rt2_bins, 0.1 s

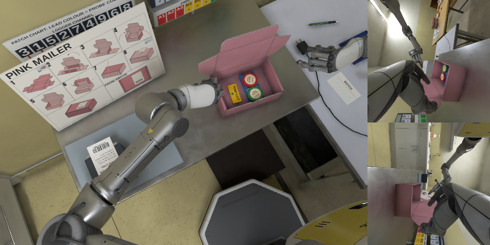R 542 -227 146, 69 50 -52, -47 86 20, 31, tips 13 18 134, 17 84 135, 7 47 80, -11 43 72. L 561 100 141, 55 -43 -72, 41 89 -21, 33, tips 13 -16 134, 17 -82 136, 6 -47 80, -10 -44 71. Base. Camera 260 298 975, 26 -10 -96, -37 -93 0

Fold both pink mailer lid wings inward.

0 131 135 128 128 128 128 177 128 128 128 128 128 128 128 128 128 128 128 128 130 130 129 122 116 123 180 128 131 128 128 123 129 128 128 129 127 128 129 128 128 128
